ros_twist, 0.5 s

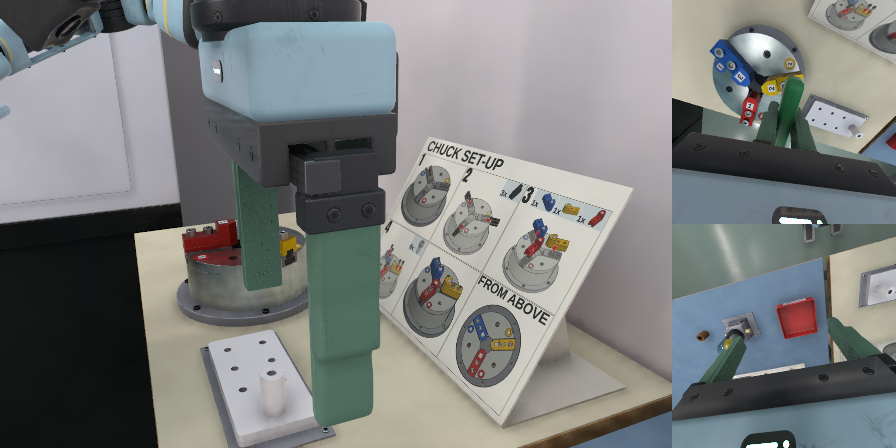R 312 -388 300, 0 0 -100, 0 100 0, 110. L 449 229 250, 1 -1 -100, 16 -99 1, 17. Base. Camera 255 -598 413, 34 89 -31, 93 -36 -2

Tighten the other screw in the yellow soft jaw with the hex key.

right_twist: {linear: {x: 0.000, y: 0.000, z: 0.000}, angular: {x: 0.00, y: 0.00, z: 0.00}}
right_gripper: {position: 0.110}
left_twist: {linear: {x: -0.001, y: -0.002, z: 0.000}, angular: {x: 0.01, y: -0.01, z: -2.11}}
left_gripper: {position: 0.000}
cmd_vel: {linear: {x: 0.000, y: 0.000}, angular: {z: 0.000}}
